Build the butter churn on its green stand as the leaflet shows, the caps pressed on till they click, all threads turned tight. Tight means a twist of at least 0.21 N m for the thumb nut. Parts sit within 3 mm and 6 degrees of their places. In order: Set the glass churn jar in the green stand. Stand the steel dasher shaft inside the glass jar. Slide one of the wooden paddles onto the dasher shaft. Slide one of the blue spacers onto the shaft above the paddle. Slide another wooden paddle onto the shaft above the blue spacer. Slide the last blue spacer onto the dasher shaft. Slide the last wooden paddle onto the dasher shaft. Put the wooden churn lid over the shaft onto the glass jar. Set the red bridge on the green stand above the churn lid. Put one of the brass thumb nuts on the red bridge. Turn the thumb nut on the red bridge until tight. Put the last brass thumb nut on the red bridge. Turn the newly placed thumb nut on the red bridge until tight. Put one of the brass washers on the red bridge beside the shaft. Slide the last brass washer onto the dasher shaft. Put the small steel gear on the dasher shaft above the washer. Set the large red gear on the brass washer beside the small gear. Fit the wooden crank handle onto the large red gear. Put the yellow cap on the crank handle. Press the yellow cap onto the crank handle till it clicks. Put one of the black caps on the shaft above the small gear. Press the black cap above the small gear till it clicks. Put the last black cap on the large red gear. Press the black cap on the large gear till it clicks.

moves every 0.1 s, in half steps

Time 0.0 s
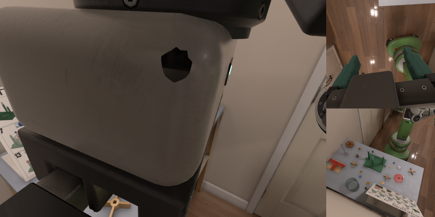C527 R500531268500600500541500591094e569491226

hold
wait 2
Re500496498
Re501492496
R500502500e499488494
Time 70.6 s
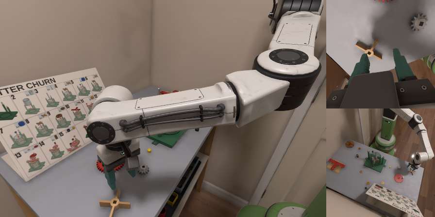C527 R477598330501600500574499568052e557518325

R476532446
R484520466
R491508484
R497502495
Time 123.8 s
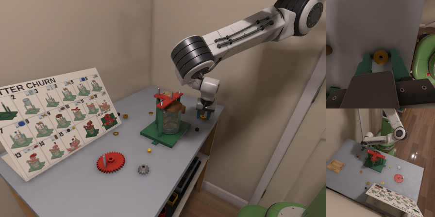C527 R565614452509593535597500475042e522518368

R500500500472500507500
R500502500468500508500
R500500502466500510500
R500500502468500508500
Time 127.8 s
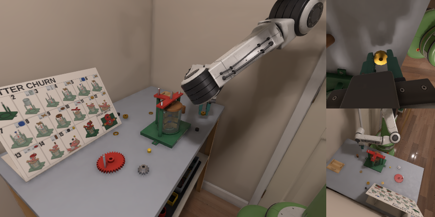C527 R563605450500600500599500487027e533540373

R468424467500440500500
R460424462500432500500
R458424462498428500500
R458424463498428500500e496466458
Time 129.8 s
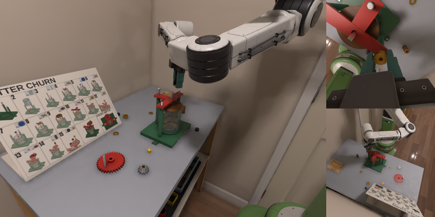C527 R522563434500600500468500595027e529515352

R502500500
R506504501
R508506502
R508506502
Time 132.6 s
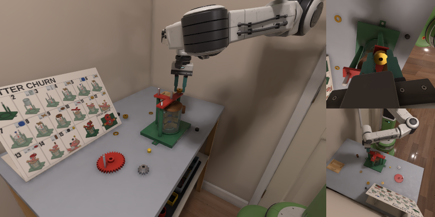C527 R525569435500600500597500477027e524501353

R502502498498606500500e500504502
R502502498498604500500
R502502498498604498500
R502502498498604498500e502510502
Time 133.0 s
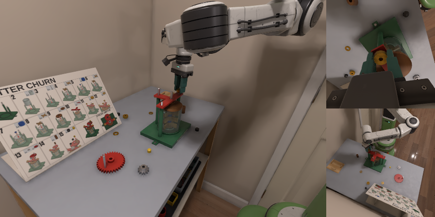C527 R525569435500600500554500416027e524499353

R502502498498604500500
R502502498498606498500
R502502498498606498500e500504500
R502502498498604500500
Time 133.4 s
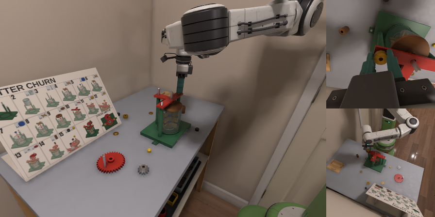C527 R525569435500600500480500402027e524500353

R502502498498604500500
R502502498498606498500e498494500
R502502498498604498500
R502502498498596500510e500504500
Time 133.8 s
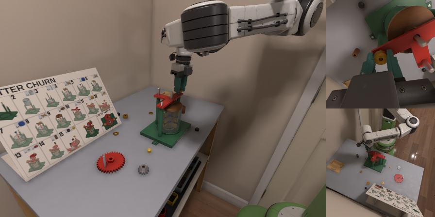C527 R525569435500600500418500442027e524499353

R502502498498562500500
R502502498498524500500
hold
R500500498500500500500
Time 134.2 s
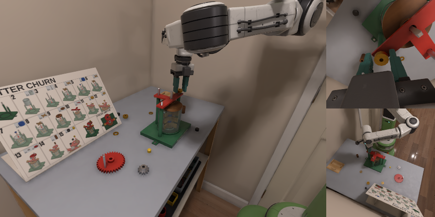C527 R525569435500600500409500459037e524499353

hold
R500500500500492500500
R500500502500456500500
R500500500500418500500
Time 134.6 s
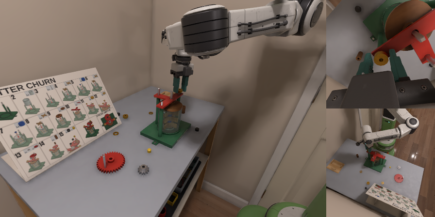C527 R525569435500600500420500440037e524500353

R500498500500398500500
R502498500500394500500
R502500500500394500500
R500500500500394502500
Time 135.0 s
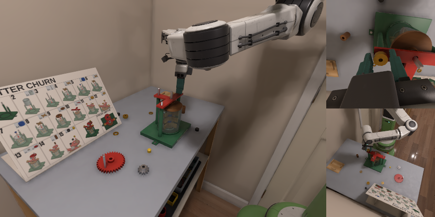C527 R525569435500600500485500401037e526507352

R500500502500394502500
R500500502500394500500
R500500500500392500500e510532502
R500500500500392500500
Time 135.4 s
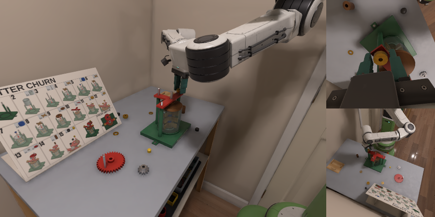C527 R525569435500600500560500420037e529515352

R500498500500394502500
R500500500500394500500e504510503
R502500500500394500500e500498502
R500500500498394500500e494488501
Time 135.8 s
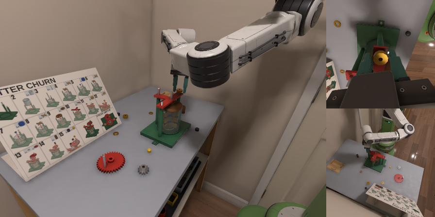C527 R525569435500600500599500485037e530519353

R500498500500394500500e500500502
R500498500500394502500e498498500
R502500500500394500500e500500500
R500500500500394500500e502504500
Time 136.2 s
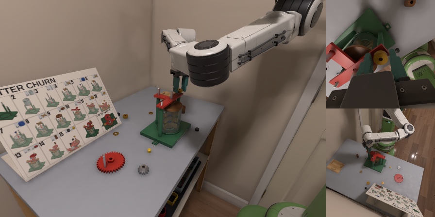C527 R525569435500600500586500551037e530518353

R500500500500394500500e500500498
R500500500500394500500e502506500
R500500500500394500500e498496500
R500498500500392502500e500502500
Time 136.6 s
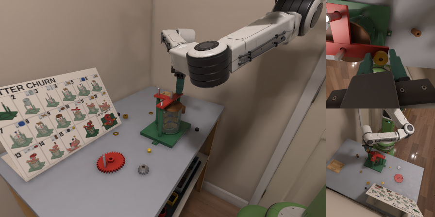C527 R525569435500600500515500599037e530518353

R500498498500392502500e500498500
R502500500500394500500e502504498
R500500500500394500500e498494498
R500500500500394500500e498496500
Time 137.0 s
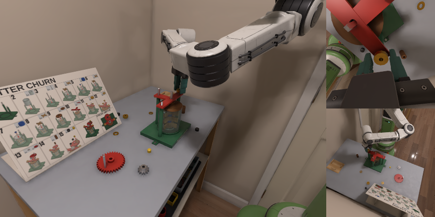C527 R525569435500600500441500580037e530518353

R500498500500394500500
R502498500500400500500e512530502
R502500500500436502500
hold
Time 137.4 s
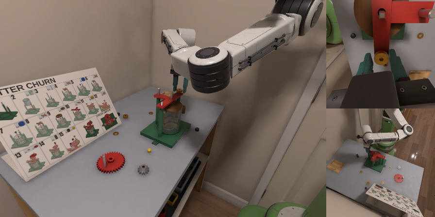C527 R525569435500600500406500535037e531522353

hold
R500498500500500500463
hold
R500500500
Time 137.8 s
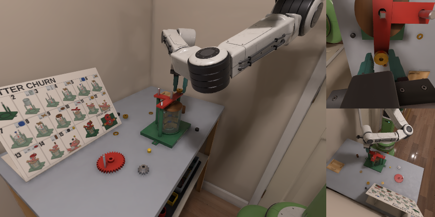C527 R525569435500600500406500535029e531522353

hold
hold
hold
hold
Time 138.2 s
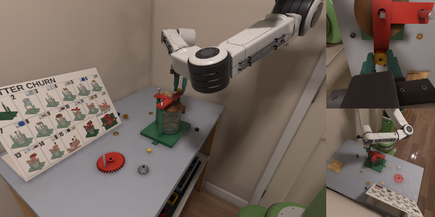C527 R525569435500600500406500535027e531522353

hold
R502500500500544498500
R502500500500588498500
R502500500500606498500e485458495
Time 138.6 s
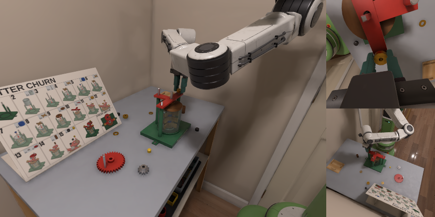C527 R525569435500600500428500569027e530519353

R502500498500606498500
R502500498500606498500
R502500498498606498500e488466500
R502500498498606500500
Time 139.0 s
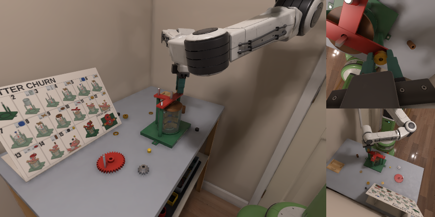C527 R525569435499600500498500600027e527511352

R502500498498606500500e487462502
R502500498498606498500
R502500498498606498500
R502500498498606500500e489466504
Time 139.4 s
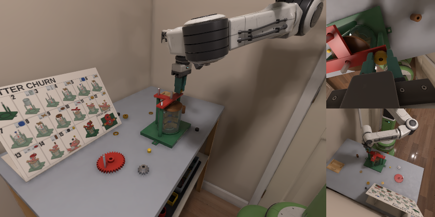C527 R525569435500600501569500573027e526504352

R502500498498606500500
R502500498498606500500
R502500498498608500500e499502504
R502500498498608500500
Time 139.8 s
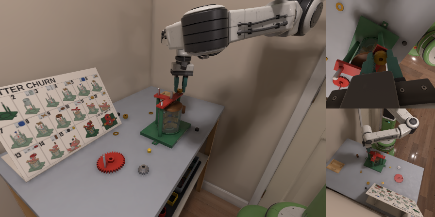C527 R525569435500600501600500502027e524500353

R500500498498606500500
R500500498498606500500e500504500
R500500498498606500500
R500500498498606500500
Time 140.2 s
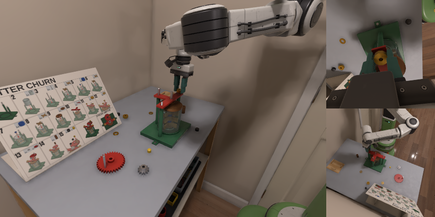C527 R525569435500600500573500431027e524500353

R500500498498606500500e500504500
R500500498498606500500e502514498
R500500498498606500500
R500500498498606500500
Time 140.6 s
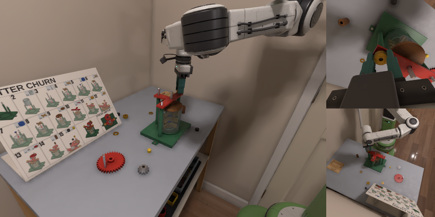C527 R525569435500600500503500400027e524500353

R500500498500606500500e502504500
R500500498500606500500
R500500498498606500500e498496500
R500500498498606500500e498496502
